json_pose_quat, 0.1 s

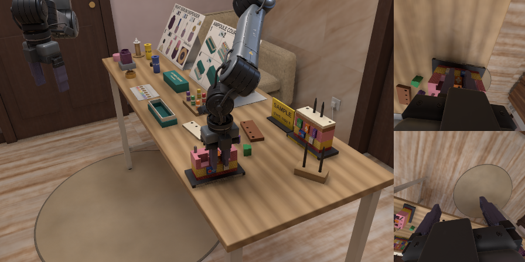R 390 43 1110, 0 0 -100, 0 -100 0, 94. L 240 509 896, -6 -6 -100, 78 -63 -1, 25. Base. Camera 937 906 1481, -71 -48 -51, -53 84 -5
{"right": {"position": [0.390, 0.043, 1.110], "rotation": [0.000, -1.000, 0.000, 0.000], "gripper": 0.094}, "left": {"position": [0.240, 0.509, 0.896], "rotation": [0.015, 0.901, 0.433, -0.040], "gripper": 0.025}, "base": [0.000, 0.000, 0.000]}

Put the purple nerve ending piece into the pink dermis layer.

{"right": {"position": [0.390, 0.042, 1.110]}, "left": {"position": [0.240, 0.509, 0.904]}}
